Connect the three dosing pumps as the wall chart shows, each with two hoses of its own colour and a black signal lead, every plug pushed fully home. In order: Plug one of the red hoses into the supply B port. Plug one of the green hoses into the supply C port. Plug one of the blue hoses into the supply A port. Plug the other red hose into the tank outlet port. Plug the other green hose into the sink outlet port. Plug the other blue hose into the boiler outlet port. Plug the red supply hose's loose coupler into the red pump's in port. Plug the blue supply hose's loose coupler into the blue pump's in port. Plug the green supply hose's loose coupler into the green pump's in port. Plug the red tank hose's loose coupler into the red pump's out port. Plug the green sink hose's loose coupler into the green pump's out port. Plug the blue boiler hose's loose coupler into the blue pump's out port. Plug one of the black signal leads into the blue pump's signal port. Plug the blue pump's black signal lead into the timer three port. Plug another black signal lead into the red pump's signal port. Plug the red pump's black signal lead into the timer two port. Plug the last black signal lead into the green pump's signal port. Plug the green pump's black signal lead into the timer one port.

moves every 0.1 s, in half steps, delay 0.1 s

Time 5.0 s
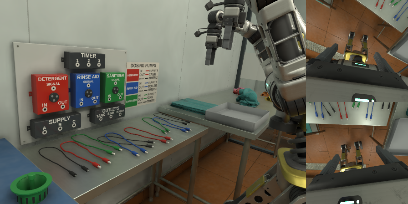C514 R574515514500600500541500591110e639472544 L571497452500600500541500591110e565464383

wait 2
L498502502502502500500
L495504505504506501500
L489506510506510501500
L486508514509514503500
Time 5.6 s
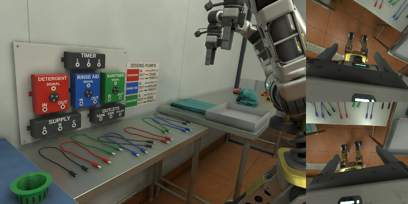C514 R574515514500600500541500591110e639472544 L570498453500600503545498589110e563465383

L483508517513518504500
L479510520515522504500
L474512525517526505500
L472512529520530509500
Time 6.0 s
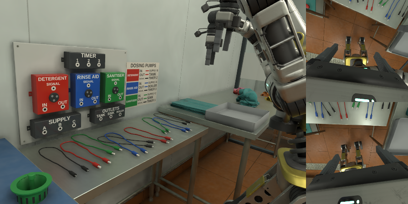C514 R574515514500600500541500591110e639472544 L566500457498599514559490580110e559469382

L469510532522532512500
L467510534525536514500
L464510537525540518500
L460508539528542522500
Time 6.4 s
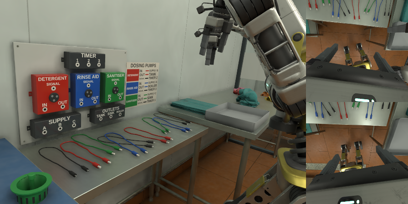C514 R574515514500600500541500591110e639472544 L559502464495595530577485562110e555473380

L458504540531544525500
L458498540532546531500
L458494540533546537500
L456490538534546543500
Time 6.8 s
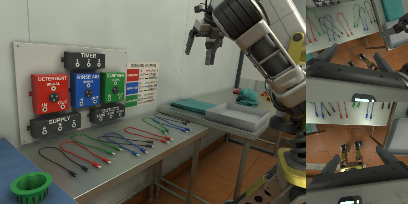C514 R574515514500600500541500591110e639472544 L549502474489582556597496525110e547483376

L455486534535546549500
L456480530536544555500
L457474523535542563500
L460468517534540571500
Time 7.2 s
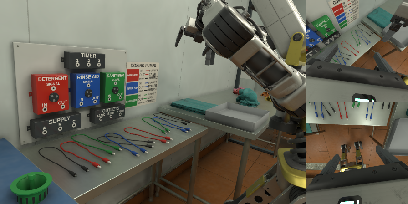C514 R574515515500600500541500591110e639472544 L541499480484562577596527498110e543491372

L463464510533536578500
L465458500532530584500e488560467
L468452491531524590500e492562467
L470448481531518598500e500558462
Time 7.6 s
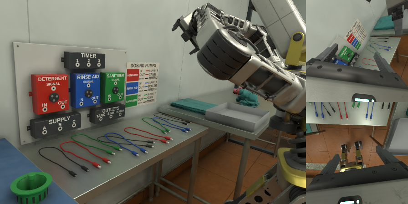C514 R574515515500600500541500591110e639472544 L532489481478523595554584492110e540506363

L477444469530510605500e506554461
L481440457529502613500e513550455
L485440446526494621500e518546452
L491442437523486626500
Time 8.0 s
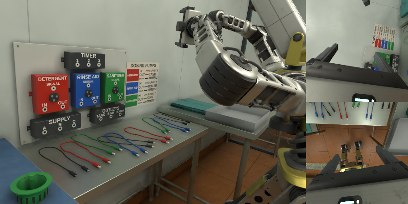C514 R574515515500600500541500591110e639473544 L528478473478487597484598509110e541514356

L501450433521480626500
L509466436514476621500
L514482441508474618500
L517500446501476613500
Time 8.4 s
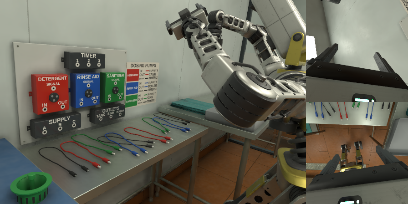C514 R574515515500600500541500591110e639472544 L529468458492457590406533508110e548523345

L519520454494476610500
L518540461490478607500
L515560467483482602500
L509576468476484597500
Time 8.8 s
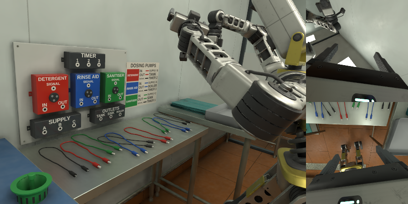C514 R574515515500600500541500591110e639472544 L533477449510466593411454493110e555525337

L501592467469486592500
L492602465464490587500
L483610460459494582500
L478614453456496574500
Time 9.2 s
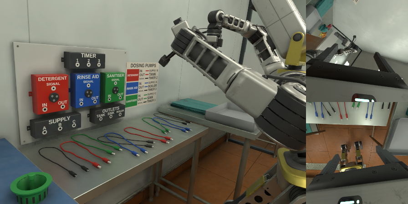C514 R574515514500600500541500591110e639472544 L532495442515495599453412502110e560525333

L472612444452500567500
L469608434451502561500
L468604428450504553500
L466598420449504545500
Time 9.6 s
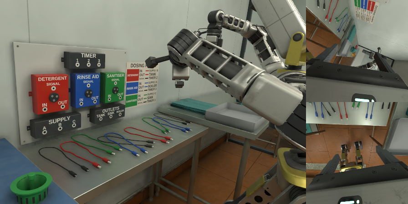C514 R574515514500600500541500591110e639472544 L525522427507540592505408539110e568525328

L468588416450504539500
L471578414451506533500
L475568413454506526500
L479558414457506519500
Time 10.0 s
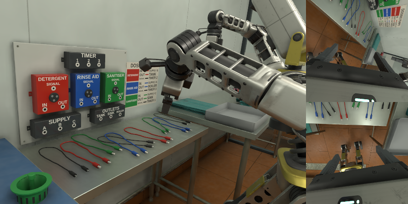C514 R574515514500600500541500591110e639472544 L519538411497567574526429565110e572524326

L484548417460506517500
L487538425464504512500
L491530433469504509500
L494524440473504507500
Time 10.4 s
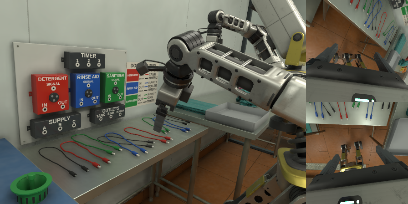C514 R574515515500600500541500591110e639472544 L515548392491586551537456582110e576523324

L496520450478502504500
L498514462482502503500
L498508474488502502500
L500504486494500501500
